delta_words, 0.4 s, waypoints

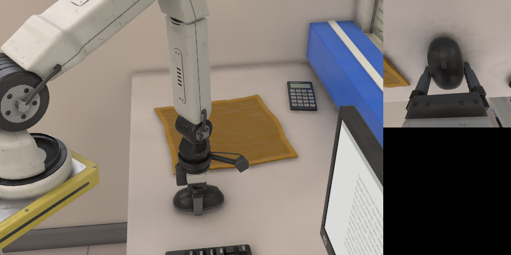R -12 746 828, 0 100 0, 11 0 -99, 62. Camera 758, -2 56 83, 100 3 0

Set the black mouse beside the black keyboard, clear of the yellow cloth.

R right 0 open 6
